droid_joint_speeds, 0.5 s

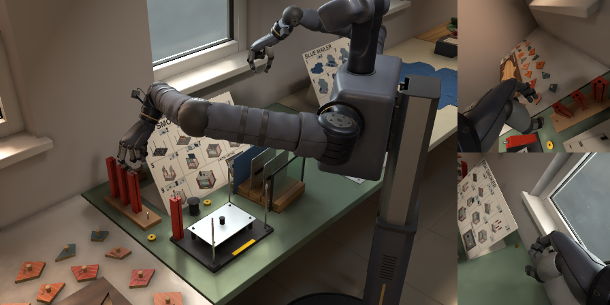R joints 80 93 -63 123 86 -70 23, 439 -380 333, 0 0 -100, 98 17 0, 22, tips 15 28 125, 24 65 125, 6 66 126, -10 40 66, -22 39 60. L joints 100 19 -111 71 72 -93 117, 655 190 227, -1 0 -100, -42 -91 1, 40, tips 15 -19 124, 24 -74 125, 6 -74 125, -10 -40 66, -22 -39 59. Torso joints 759. Base. Camera -74 1307 1062, 30 -79 -53, -94 -35 -1

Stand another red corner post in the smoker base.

[0.00, 0.01, 0.00, 0.01, 0.00, 0.00, 0.01, 0.77, 0.000, 0.000, 0.000, 0.000, 0.000, 0.000, 0.000, 0.000, 0.000, 0.000, 0.000, 0.000, 0.000, 0.000, 0.000, -0.11, -0.15, 0.00, -0.25, -0.05, 0.08, -0.06, 0.58, 0.000, 0.000, 0.000, 0.000, 0.000, 0.000, 0.000, 0.000, 0.000, 0.000, 0.000, 0.000, 0.000, 0.000, 0.000, 0.000, 0.000, 0.000, 0.000]
